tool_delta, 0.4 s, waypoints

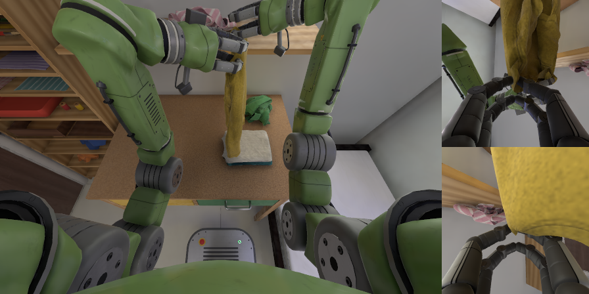R 39 186 518, -76 36 54, -58 0 -81, 1, tips 19 -9 144, 18 8 144, -18 6 143, -18 -4 143. L 35 186 372, 73 37 58, -62 0 78, 1, tips 18 7 146, 18 -10 145, -18 -5 145, -18 5 145. Base. Head 0 57. Camera 1511, 0 84 54, 100 0 0

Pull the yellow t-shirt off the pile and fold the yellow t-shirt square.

R501499498500500500499t500520489i500471482m500473483r500526483 L499498502500500500499t500489495i500513494m500515493r500485493 B500507500
